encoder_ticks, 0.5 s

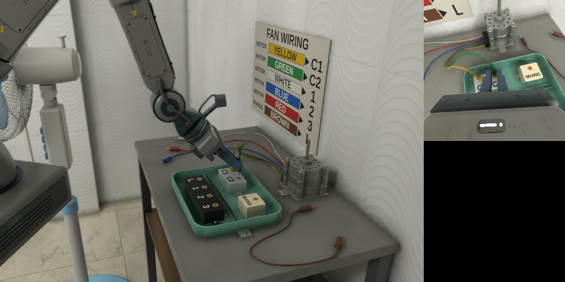R joints 45 37 -12 127 8 -28 7, 348 -462 78, 28 -64 -71, -92 -40 0, 11. Torso joints 551. Base. Camera -452 -597 491, 89 22 -40, 24 -97 0
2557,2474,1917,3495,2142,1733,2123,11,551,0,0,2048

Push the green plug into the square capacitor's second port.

2549,2502,1910,3490,2130,1714,2144,0,552,0,0,2048
